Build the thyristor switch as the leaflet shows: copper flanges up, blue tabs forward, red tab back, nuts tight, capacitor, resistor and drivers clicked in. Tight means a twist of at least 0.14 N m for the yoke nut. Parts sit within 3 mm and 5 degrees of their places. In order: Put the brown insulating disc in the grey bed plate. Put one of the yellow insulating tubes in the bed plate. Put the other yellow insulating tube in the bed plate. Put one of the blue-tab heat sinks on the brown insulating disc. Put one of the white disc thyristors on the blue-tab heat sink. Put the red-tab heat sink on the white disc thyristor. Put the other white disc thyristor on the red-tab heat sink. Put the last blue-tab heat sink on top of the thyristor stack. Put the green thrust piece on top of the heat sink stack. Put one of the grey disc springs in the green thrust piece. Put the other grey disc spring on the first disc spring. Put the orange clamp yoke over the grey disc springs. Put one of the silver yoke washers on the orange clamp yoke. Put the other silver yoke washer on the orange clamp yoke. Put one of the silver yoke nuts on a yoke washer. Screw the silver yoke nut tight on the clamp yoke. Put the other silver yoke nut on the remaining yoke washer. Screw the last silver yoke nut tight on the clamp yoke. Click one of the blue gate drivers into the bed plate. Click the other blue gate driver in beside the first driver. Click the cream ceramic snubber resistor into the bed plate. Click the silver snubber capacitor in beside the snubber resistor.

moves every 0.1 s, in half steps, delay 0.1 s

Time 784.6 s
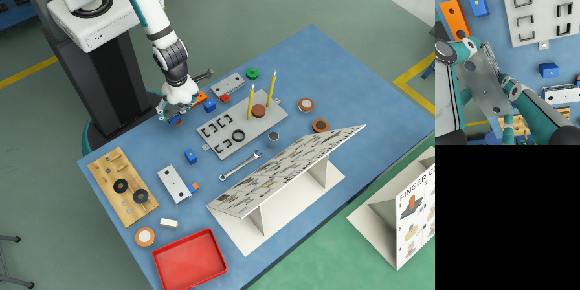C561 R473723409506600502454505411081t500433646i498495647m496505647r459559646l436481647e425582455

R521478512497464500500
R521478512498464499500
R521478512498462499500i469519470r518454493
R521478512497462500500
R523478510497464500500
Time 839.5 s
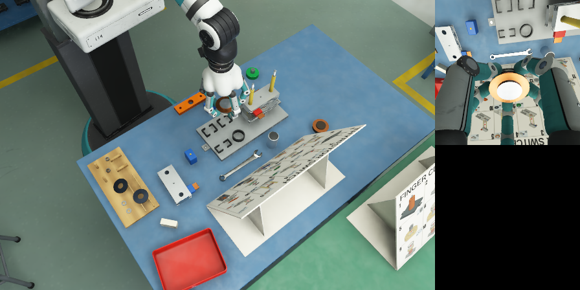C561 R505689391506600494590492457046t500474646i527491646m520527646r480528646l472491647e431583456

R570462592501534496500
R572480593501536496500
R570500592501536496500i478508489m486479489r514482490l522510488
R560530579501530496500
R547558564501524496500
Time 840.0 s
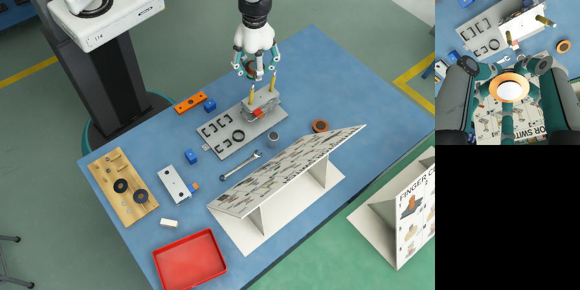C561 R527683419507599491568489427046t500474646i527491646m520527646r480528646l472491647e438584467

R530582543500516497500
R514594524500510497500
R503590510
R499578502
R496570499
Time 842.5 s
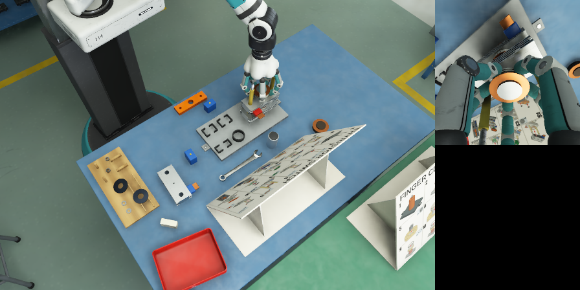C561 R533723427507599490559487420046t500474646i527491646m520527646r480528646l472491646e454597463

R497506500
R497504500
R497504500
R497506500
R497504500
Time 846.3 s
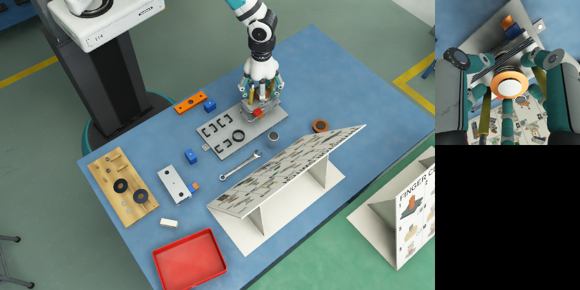C561 R533723427507599490559487420067t500459647i540487647m524534647r475534646l461487647e454597463

R497440500
R497428500
R497424500
R497430500
R498444499
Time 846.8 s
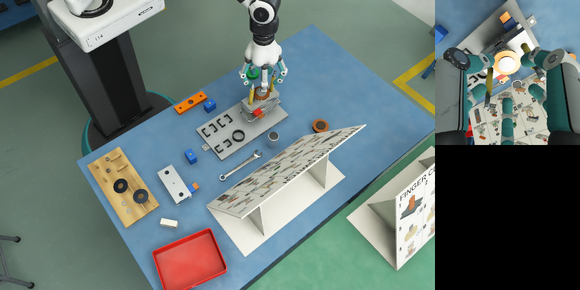C561 R533707428508599490559487420067t500459647i540487647m524534647r475534646l461487647e448591465

R498460499
R497478500
hold
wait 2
Rt500497501i504499501m502502501r499502501l496499501
Rt500486503i516495503m508511503r492511503l484495503
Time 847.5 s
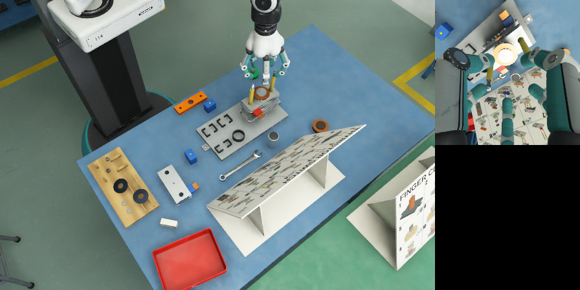C561 R533700427507599490559487420068t500458647i540487647m524534647r475534647l460487647e445588467

Rt500469503i541487501m518524503r484521503l455485499
Rt500461500i564479485m522530500r476533500l443481490
Rt500467497i550484485m521528496r478530497l448483484
Rt500482497m514518496l466489482
Rt500489497i513496491l484495489
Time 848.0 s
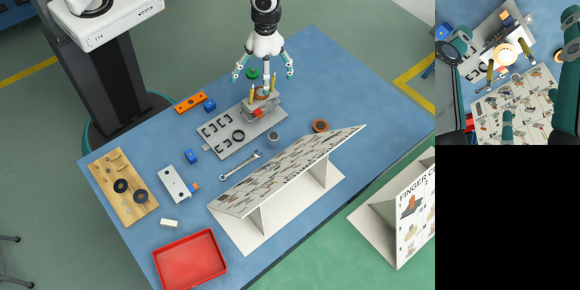C561 R533700427507599490559487420150t500416648i601467638m548566648r451568648l400467639e445588467

Ri509497493m503504499l494498494
Rt500497500i508497494l493498494
Rt500501500
R494488495500502500500t500508500m497497500r502497500l495498495
R489476491503506500500t500511500m495494500r504494500
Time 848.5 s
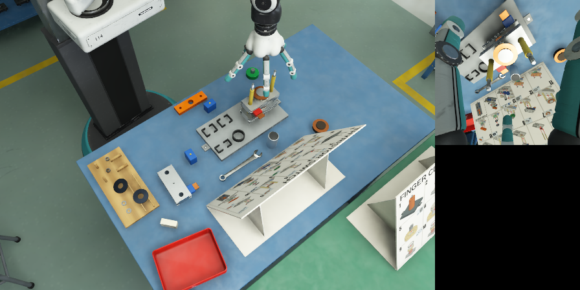C561 R533699427507599490559487420158t500412647i612464630m553572647r447572647l389464631e445588467

R476476479503514500500t500512500m494492500r506492500
R459492461503524500500t500510500m494492500r506492500
R443516446504534498500t500507500m494492500r506492500
R431536432505544496500t500505500m494491500r507491500
R425546427507548498500t500504500m493491500r507491500
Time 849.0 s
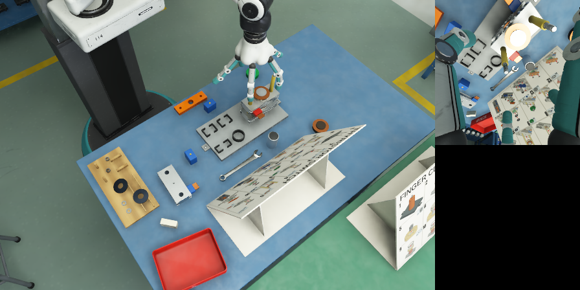C561 R523699417506599492540490409133t500426647i611464630m544561647r456561647l391464633e441586464

R423548426506548499500t500505500m493491500r507491500
R422550424504550501500t500506500m493491500r506491500
R422550424504550501500t500507500m493491500r507491500
R425550424504548498500t500508500m493490500r507491500
R423550426504548498500t500508500m493490500r507491500
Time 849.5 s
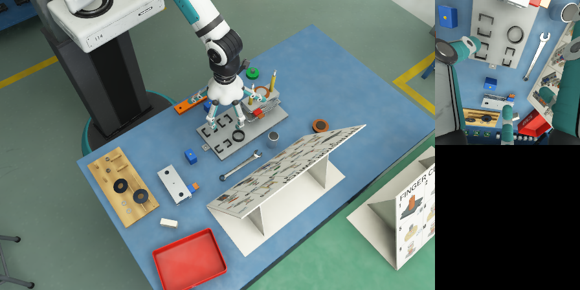C561 R501715394504600495489496401102t500436647i611464630m533546647r467546647l391464633e437590450

R422550424504550501500t500508500m493490500r507490500
R423550426503550502500t500508500m497496500r503496500
R423550426502548501500t500508500m497496500r503496500
R423548426503548500500t500510500
R425548427503548500500t500501500m499499500r501499500
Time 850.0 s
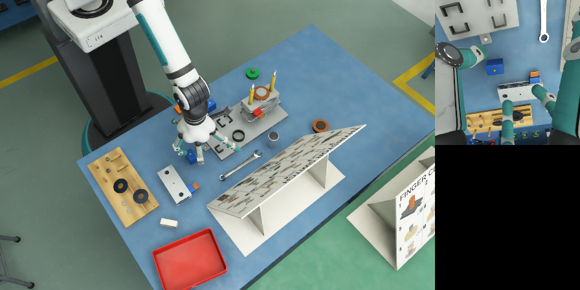C561 R480730374502600498444500417080t500449647i611464630m527537647r473538647l391464633e433598435

R429546428502546501500t500507498i500500499m495493498r505493498l497499498
R435542437500542503500t500502500i501500499m500499500r501499500l496499496
R446536448500534503500t500505500
R461532462502524501500t500506499i502499498m498497499r502497499l500500499
R476528479500514500500t500502500i504499496m501502500r499501500l499500499
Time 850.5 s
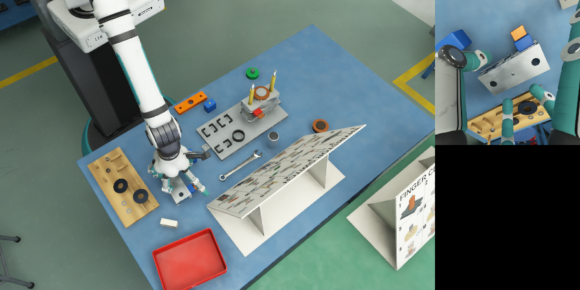C561 R464741357500600501419501442072t500455646i610464632m525535647r475535647l388464630e429608422

R487518490499508502500
R496506499m502503501
R499500502
hold
hold
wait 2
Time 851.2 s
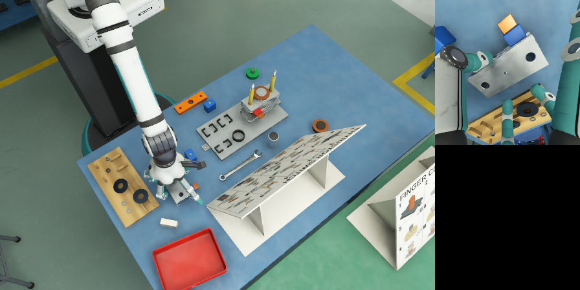C561 R462744356500600500417500445073t500455646i610464632m526537647r474536646l387463629e429610421

R500498503
hold
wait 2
R499514502
R500530500500500497500
R498534499
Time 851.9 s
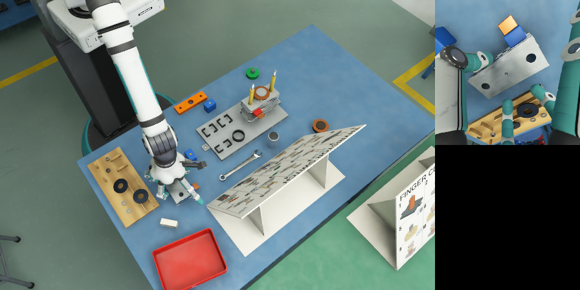C561 R463746356500600500417500445073t500455646i610464632m526537647r474536646l387463629e430612420

R497526500
R499514502
hold
hold
Rt500501500i503499497m499498500r501499500
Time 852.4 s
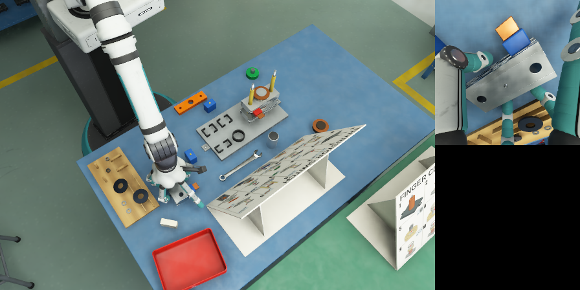C561 R463751356501600500417501445073t500455646i610464632m526537647r474536646l387463629e430614418

Rt500505500m497495500r503496500
hold
Rt500505500m497496500r503496500
Rt500505500m497496500r503496500
Rt500505500m497496500r503496500
Rt500505500m497496500r503496500
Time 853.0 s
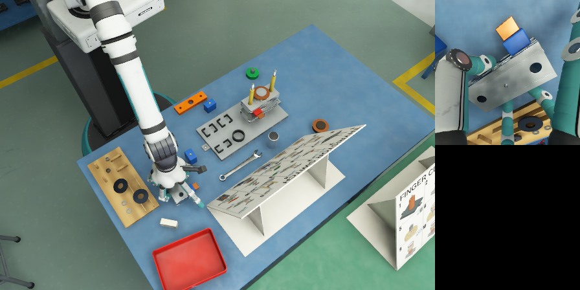C561 R463751356501600500417501445059t500463647i611464631m522530647r478530647l387463629e430614418

Rt500504499i502499498m497496499r502497499
Rt500515494i499500500m492488495r507489495l503501503
Rt500525488i497501503m487481490r513482491l506502505
Rt500527486i494502505m486479488r514480489l506502505
Rt500528486i494502505m486478489r513479490l506502505
Ri494502504m488478489r511479490l506502505
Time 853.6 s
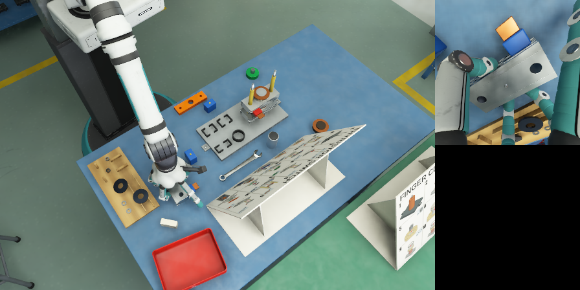C561 R463752356501600500417501445053t500465646i605466636m519529646r482529645l393465634e430614418

Ri495502504l506502505
Rm489478490r510479491l506502504
Ri495501503l506502504
Ri499500501m490478490r509478491l507502504
R497496500r509478490l507502504
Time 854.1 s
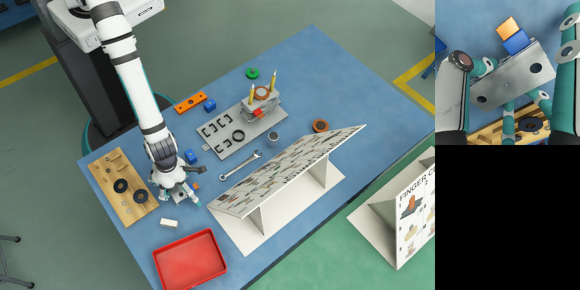C561 R463752356501600500417501445053t500465646i598468641m519529646r482529646l401468640e430614418

Ri499501501l507502504
Ri499500501m491477490r508478490l506502503
Ri499500500l505502502
hold
hold
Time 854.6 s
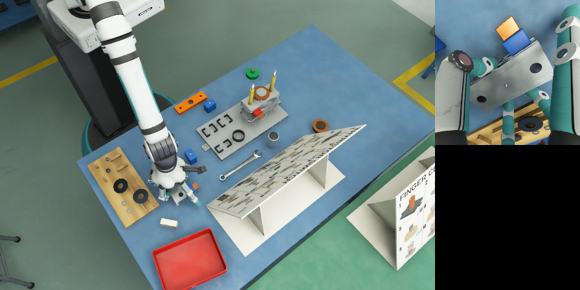C561 R463752356501600500417501445053t500465646i596469643m519529646r482529646l411471645e430614418

R499474502
R504450505500496500500i505499497m492476490r507477490
R517432518500488500500
R533422533500478500500
R546426545500470500500
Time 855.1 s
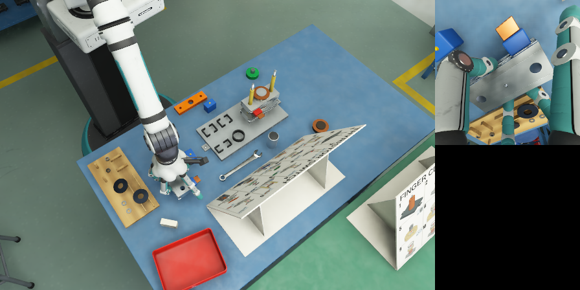C561 R466738360501600500422500437053t500465646i598468641m519528646r481528646l411471645e430605425

R551436552500466500500m493476489r507477490
R554444554500466500500
R554444554500466500500
R554444554503464500500
R552446553503464500500m494476489r506477490
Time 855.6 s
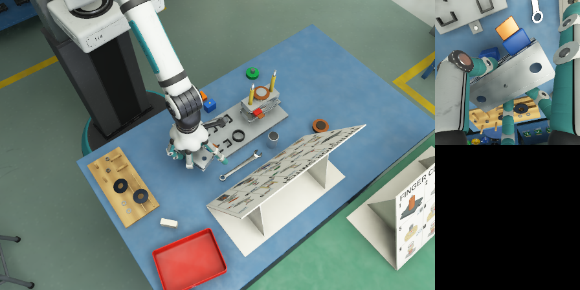C561 R482723374500600500447500415053t500465646i599468640m519528646r481528646l411471645e433596437

R552446553500464500500
R554444554500464500500
R554444554501464498500
R552446553503464500500
R552446553503464500500m495476489r505477490
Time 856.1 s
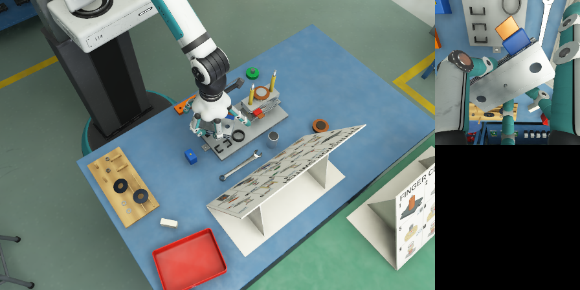C561 R497709389500600500479500402052t500464646i599468640m519528646r481528646l411471645e435590448

R552446553501464498500
R552444553500464500500
R552446553500466500500m496476490r504477491
R552446553501466498500
R552446553503464500500
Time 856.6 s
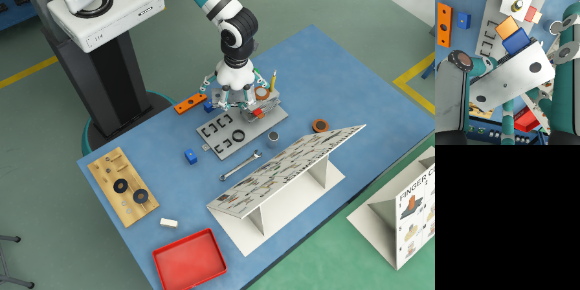C561 R512695404500600500514500401052t500464646i599468640m519527646r481528646l411471645e437587457

R552450553501464498500
R552456553501464498500
R551464552500464500500
R549478551500466500500m497476490r503477491
R545500547503470500500
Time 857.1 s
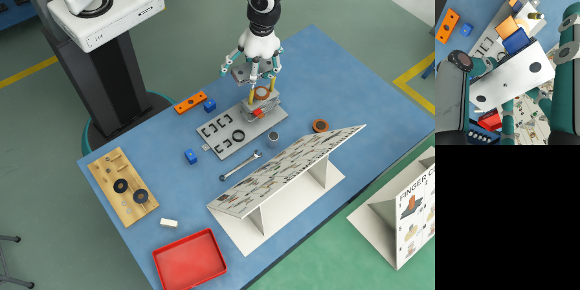C561 R526685417500600500544500410052t500464646i599468640m519527646r481527646l411471645e441587462

R538518539503474500500
R526540525501482498500
R513554515500488497500m497477491r502477492
R504548508
R498530503
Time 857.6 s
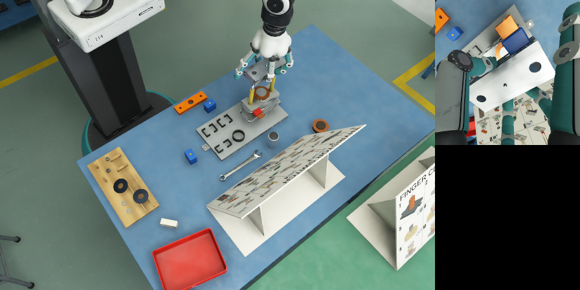C561 R535696425500600501560501420052t500464646i599468640m520527646r481527646l411471645e449593463

R496514499500500500500
Rm498477491r501477491
R497494500
hold
hold
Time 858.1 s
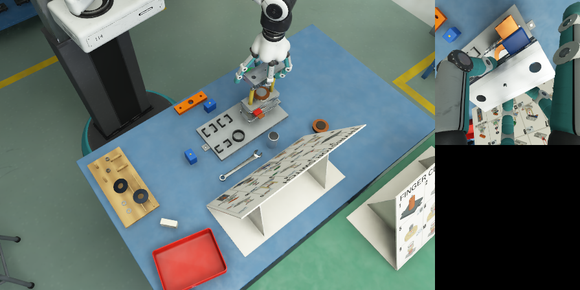C561 R535699426500600501560501420052t500464646i599468640m520527646r481527646l411471645e450593462

hold
Rm499477491r500477491
R496496499
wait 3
R498510499m500476491
R498524499502500501500
R498530499
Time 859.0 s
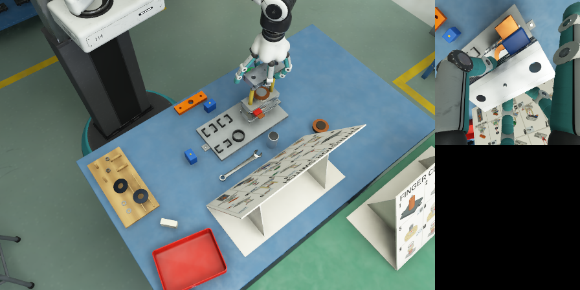C561 R535701425500600501560501420053t500464646i599468640m520527646r481527646l411471645e451595462

R498526499
R497512500
hold
Rm501477491r499477491
R496496499
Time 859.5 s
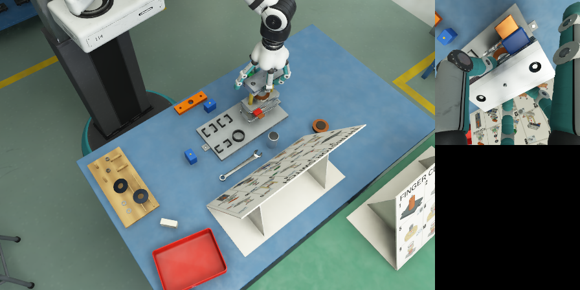C561 R535706425499600502560502420053t500463646i599468640m520527646r481527646l411471645e452596461

hold
R497496500
hold
R497498500
R496500499t500530485m502477492r498477492
R496502499
R497504500
